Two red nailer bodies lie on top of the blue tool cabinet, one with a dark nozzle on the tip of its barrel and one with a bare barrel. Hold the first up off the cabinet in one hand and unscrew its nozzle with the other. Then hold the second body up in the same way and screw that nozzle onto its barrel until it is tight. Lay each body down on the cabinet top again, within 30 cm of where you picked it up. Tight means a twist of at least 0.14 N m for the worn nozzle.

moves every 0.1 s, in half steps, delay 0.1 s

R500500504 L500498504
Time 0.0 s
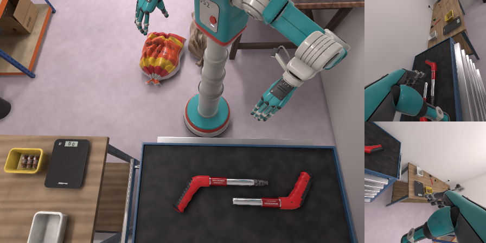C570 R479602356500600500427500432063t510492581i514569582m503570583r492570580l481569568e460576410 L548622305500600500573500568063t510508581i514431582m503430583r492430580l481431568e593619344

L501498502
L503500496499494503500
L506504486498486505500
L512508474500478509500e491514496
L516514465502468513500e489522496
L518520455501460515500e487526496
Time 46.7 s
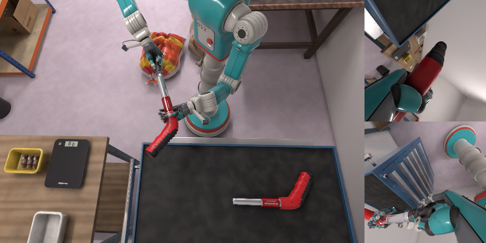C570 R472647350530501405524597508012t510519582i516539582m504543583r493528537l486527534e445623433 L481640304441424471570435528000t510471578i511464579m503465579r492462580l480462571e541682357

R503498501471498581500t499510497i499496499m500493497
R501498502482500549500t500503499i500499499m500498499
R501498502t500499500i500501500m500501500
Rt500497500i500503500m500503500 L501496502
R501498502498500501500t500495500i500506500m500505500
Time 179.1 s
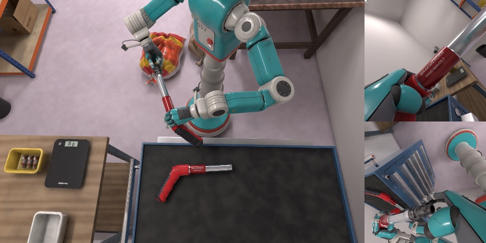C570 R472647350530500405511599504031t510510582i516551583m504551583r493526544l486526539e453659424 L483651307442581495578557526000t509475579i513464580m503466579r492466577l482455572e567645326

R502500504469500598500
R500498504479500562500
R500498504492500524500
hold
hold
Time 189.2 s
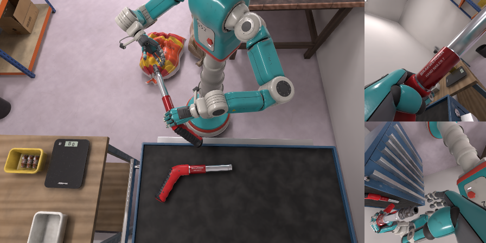C570 R469646359530500405561576520063t510493581i514569582m503569583r491565581l481561571e454662429 L482651307442581495578557526000t510475579i513464580m503466579r492466577l482455572e567645326

R499500503498498501500i500499501m500499500r500503500l500504498
R499500503494494510500 L501498506505502502500
R499498503491488522500t500504501i500496501m500496500r500496500l500499500 L503500505508502503500
R498498501486478538500t500514502i500495501m500498500 L502500504505502502500
R497498499480472550500t500506501i500499500m500496500l500498501
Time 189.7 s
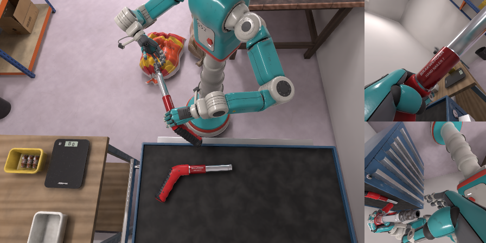C570 R469646359536500407551584520061t510495582i514565583m503567583r491567581l482566569e454662428 L483652307441581499578557527000t510475579i513464580m503466579r492466577l482455572e568645326

R496498497477468556500i500499499m500496500r500497500l500498501e495488480
R496496497477468556500t500498499i500501499m500496500r500497500
R498496496478466558500i500501499l500498501
R499496498479464562500i500502499
R500496496481464565500i500502498
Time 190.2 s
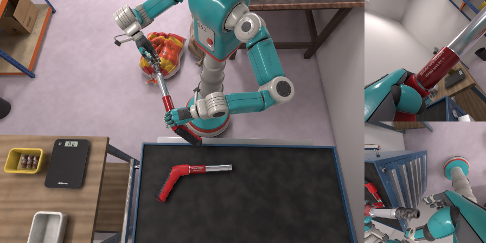C570 R469646358563510423492599506051t510500582i513560585m503562583r491563580l482563570e451657424 L482652307441581499578557527000t510475579i513464580m503466579r492466577l482455572e568645326

R502496495487466567500
R504496494494468568500t500504501i500505499m500499500
R503494492498470568500t501514500i500499501m500496500
R504494491500474567500t500499500i500499500m499500500
R507496492504476567500m500501500e491450478
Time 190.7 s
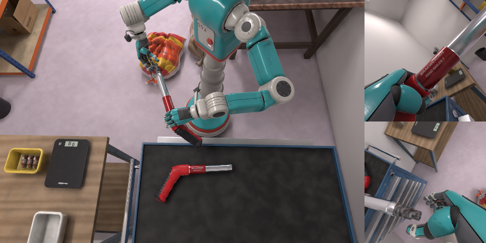C570 R469646355567544440440580492044t510507583i513563584m503560583r491563580l482563570e449650419 L482652307441581499578557527000t510475579i513464580m503466579r492466577l482455572e568645326

R509496491508478565500e491438478
R509496491511480566500e495434476
R511498490511482566500e502430472
R511498490511484566500i500501500r500499500e508426471
R511500490513486565500t501507501i500498501m500498500e516422470
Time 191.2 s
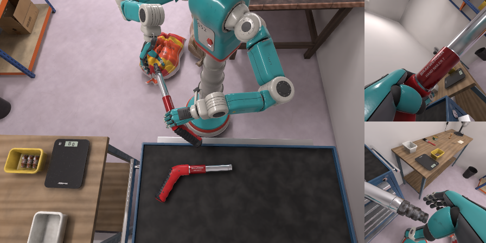C570 R471647352538582456407533482052t510500582i513562583m503562583r491563580l482563570e448634413 L482652307441581499578557527000t510475579i513464580m503466579r492466577l482455572e568645326

R511500490515486566500t500501500i500498500m500499500r500499500l500499500e525422465
R511502490515490566500t501512500i500494500m500497500e538424459
R509502491516492564500t500500499i500500499r500497500l500498501e547430456
R506502495513498554500t500498500m500499500e548442462
R503502496513502543500t500508499i500495500m500495500r500497500l500497501e546460466
